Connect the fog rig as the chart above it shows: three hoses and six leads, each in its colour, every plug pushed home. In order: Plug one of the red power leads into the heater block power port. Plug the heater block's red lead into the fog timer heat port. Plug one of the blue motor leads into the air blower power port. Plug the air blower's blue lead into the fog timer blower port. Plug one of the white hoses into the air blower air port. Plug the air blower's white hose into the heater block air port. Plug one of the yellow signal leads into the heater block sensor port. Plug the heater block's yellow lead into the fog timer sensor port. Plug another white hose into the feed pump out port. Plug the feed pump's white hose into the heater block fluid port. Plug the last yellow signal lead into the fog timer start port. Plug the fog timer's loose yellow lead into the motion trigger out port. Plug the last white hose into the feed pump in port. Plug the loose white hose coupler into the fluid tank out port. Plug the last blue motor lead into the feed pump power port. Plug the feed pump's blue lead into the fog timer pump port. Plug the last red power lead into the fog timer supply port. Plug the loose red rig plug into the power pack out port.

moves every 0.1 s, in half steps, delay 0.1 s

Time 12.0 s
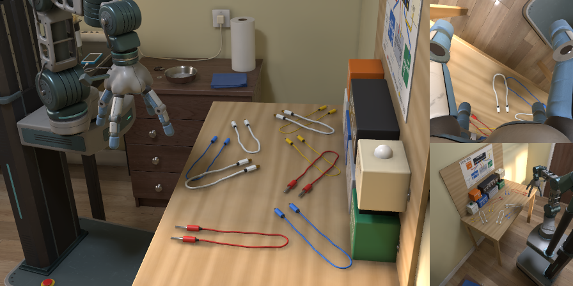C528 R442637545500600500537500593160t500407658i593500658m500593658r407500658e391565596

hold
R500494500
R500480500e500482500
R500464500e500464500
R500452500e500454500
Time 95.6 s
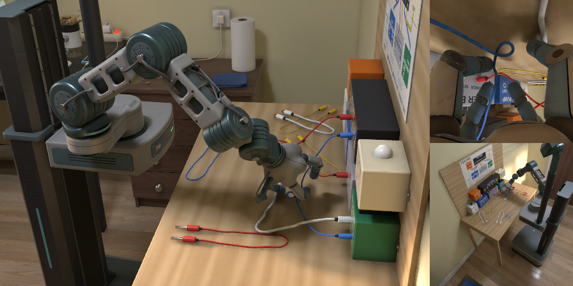C528 R542674536548571552483450585038t500471657i557500662m500528657r471500658e464581514

R499496498i476500496
hold
hold
Ri497500499
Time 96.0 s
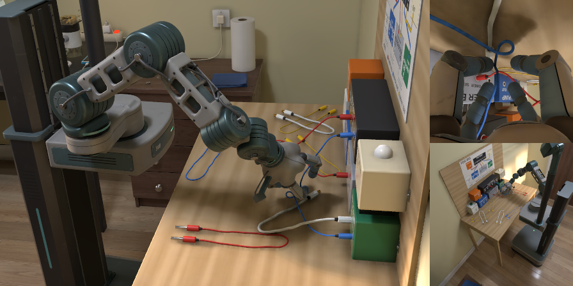C528 R541673535548571552483450585037t500471657i530500658m500528657r471500658e463581514

hold
hold
hold
R498500493498502501500
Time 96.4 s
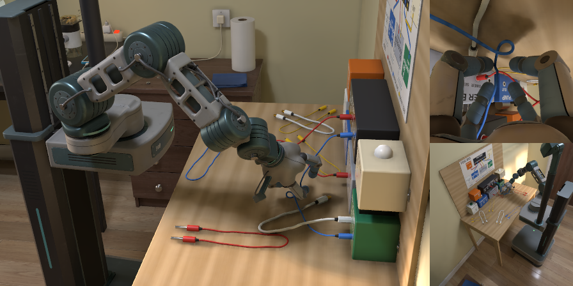C528 R541673535548571552483450585037t500471657i529500658m500528657r471500658e463581514

R494500484495504505500
R490498477491508510500
R488498474486512513500
R488496474483514518500
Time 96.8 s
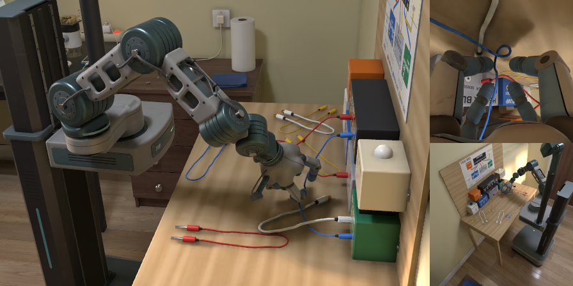C528 R540673531546576546489453588037t500471657i529500658m500528657r471500658e461579514

R488498474480516520500
R485498471483514518500
R480500468488510515500
R481500470494506509500
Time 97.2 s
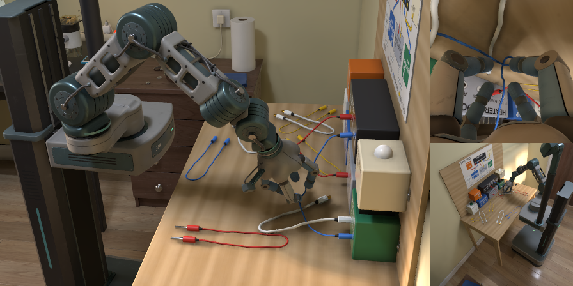C528 R537673525540586532503464593037t500471657i529500658m500528657r471500658e459573519

R487502480t500505500i495500500m500496501r506500500
R488496491
R486490498498502501500t500505500i495500500m500495500r506500500
R482488497497512505500t500505500i495500500m500494500r506500500
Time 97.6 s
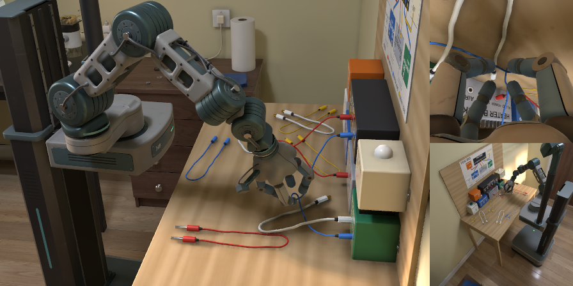C528 R533673521538587530506466594030t500476657i525500658m500525658r476500658e457571519

R481490495494524507500t500505500i495500500m500494500r506500500
R488506493496524507500t500505500i495500500m500495500r506500500
R496520493496518507500t500505500i494500500m500494500r506500500
R501522496t500505500i494500500m500494500r506500500
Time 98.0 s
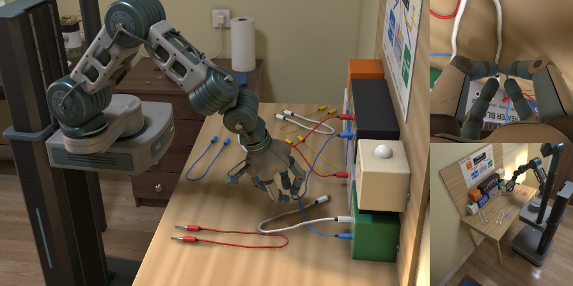C528 R530672519538590521521469593018t500482658i519500658m500518658r482500658e454568522

R502514499t500505500i494500500m500494500r506500500
R500506500500502500500t500505500i494500500m500494500r506500500
Rt500505500i494500500m500494500r506500500
R500502500t500506499i494500499m500494499r506500499
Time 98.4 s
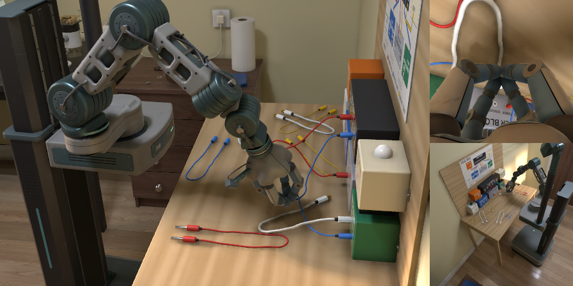C528 R530675519537591520525470592006t500487658i513500658m500512658r488500659e456569523

Rt500506499i493500499m500494499
R500504500t500505498i493500497m500493496r508500496
R500520500t500506497i492500496m500491495r510500495e505514497
R500538500500498500500i491500496m500490496e512524493
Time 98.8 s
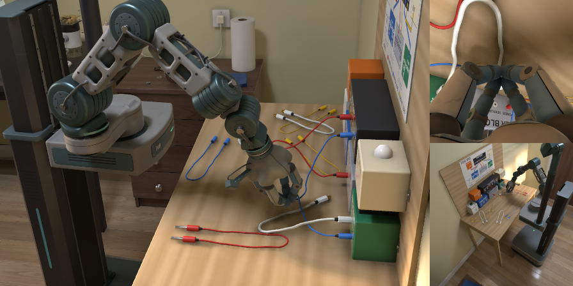C528 R530676519538591520524470592003t500489659i511500659m500511659r489500659e456569523

R501538498i492500496m500491496
R500526500
R498516501
R499510502
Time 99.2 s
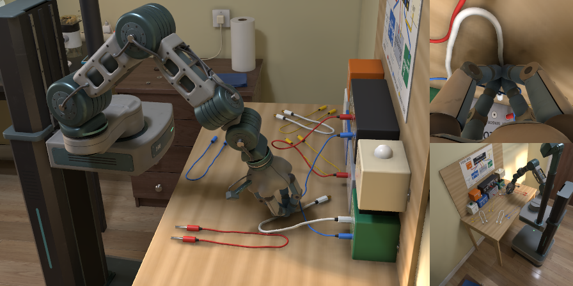C528 R530683519537591520524470592002t500489659i511500659m500511659r489500659e458573521

R495506505t500507497i490500495m500489495r511500495
R489504511t500510495i486500492m500484492r517500492
R478504521i485500492m500483491r518500491
R470504527t500511494
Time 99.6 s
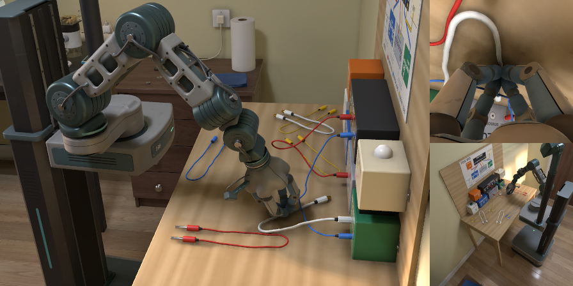C528 R529683520538591520524470592001t500490658i510500658m500510659r490500659e458573522

R465504532
R462504535
R461504537
R462504535
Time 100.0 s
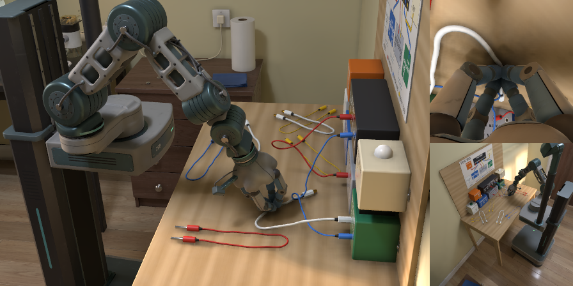C528 R522683527538590519524470592001t500490658i510500658m500510659r490500660e454570525

R462504533
R465504532
R472504526
R481502518i485500492
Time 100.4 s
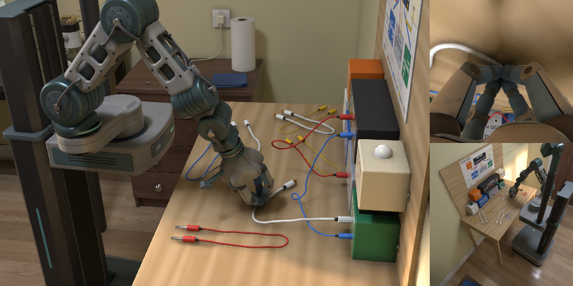C528 R515683533538590519524470593001t500490658i510500658m500510659r490500660e450567529

R489490510t500507496i489500494m500488493r512500493
R495474505t500501498i497500497m500497496r503500496
R499454502500500500500t500486499i514500499m500514498r486500498
R500446500t500481499i518500499m500518498r482500498
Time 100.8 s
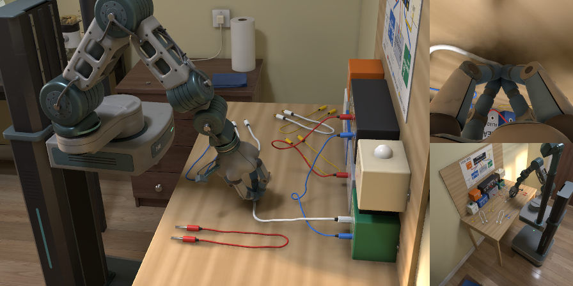C528 R513680535538591520524470592004t500488658i511500658m500512658r489500659e447564530

R500462500t500485500m500515500
Rr491500500
R502500501m500503500
hold
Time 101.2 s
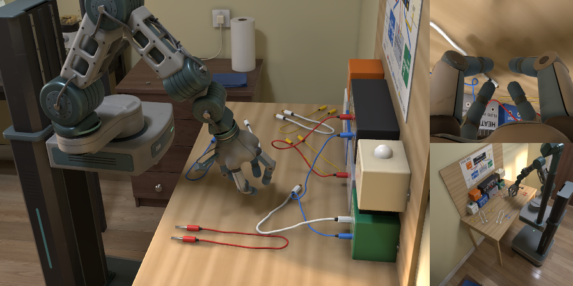C528 R513673535537591520524470592037t500471657i528500658m500527658r472500657e443561532

hold
hold
hold
hold
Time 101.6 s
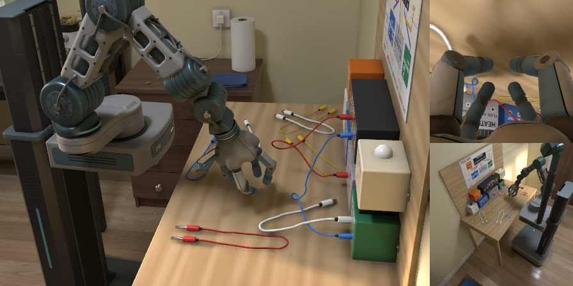C528 R513673535537591520524470592038t500471657i529500658m500528657r472500657e443561532

R506496485
R513492468501500498500
R526488451504498493500
R537486438507496489500e505524460
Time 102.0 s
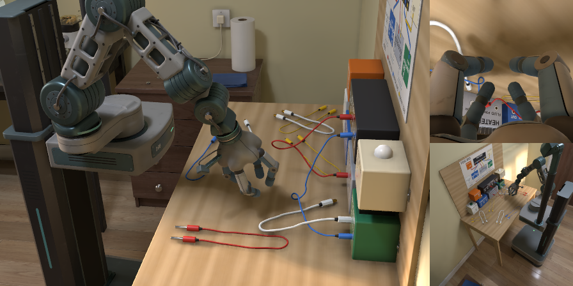C528 R515672530538590520523469592038t500471657i529500658m500528657r472500657e443561530

R552486435511494482500
R562488440513494474500
R573494458516494471500
R581500474516494471500
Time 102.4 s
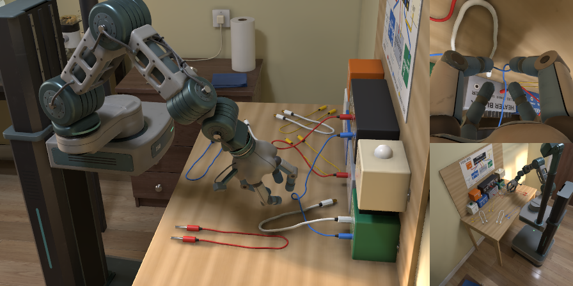C528 R527669518550582529514459590038t500471657i529500658m500528657r472500658e446568520

R585506498513494476500
R582510520509496484500
R569510535
R554510539
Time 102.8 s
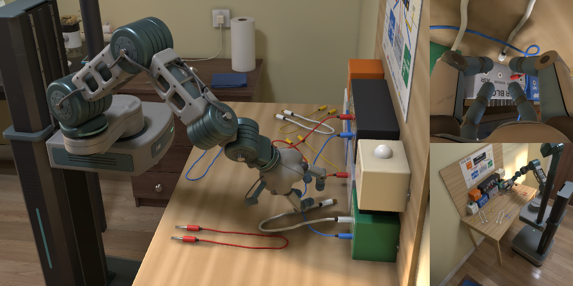C528 R545670519559571538504451587038t500471657i529500658m500528657r472500658e457577512

R535508530
R520504520
R508502510
hold
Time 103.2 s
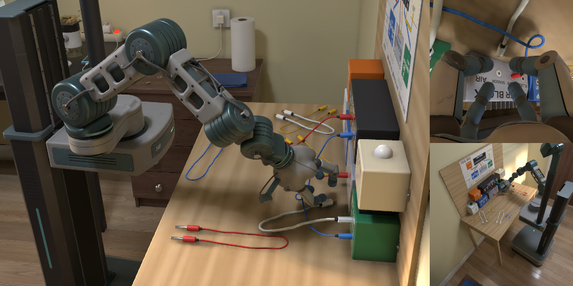C528 R551672524559571538504451587038t500471657i529500658m500528657r472500658e464579514

hold
hold
R505506503i499500500r501500500
R512514507t500506498i490500497m500491497r509500497
R522526510499500502500t500503500i497500500m500498500r502500500
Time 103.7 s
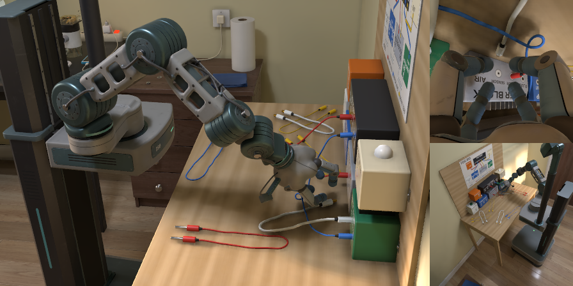C528 R552672525560571537504451587038t500471657i528500658m500528657r472500658e464579515

R522534512498500506500t500508497i488500495m500488495r512500495e523524506
R516530509t500498501i501500501m500502501r498500501e517524505
R505522503t500498501i504500501e510514501
R502518501m500506503
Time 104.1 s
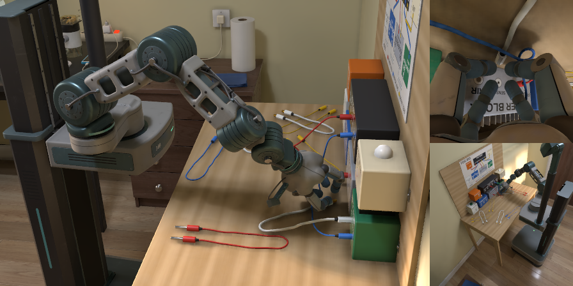C528 R556678527558573537505451587024t500477656i520500655m500520655r480500655e469584515

R500518500
R500516500i502500501
R500514500t500504500i497500501m500495500r504500500
R499510502
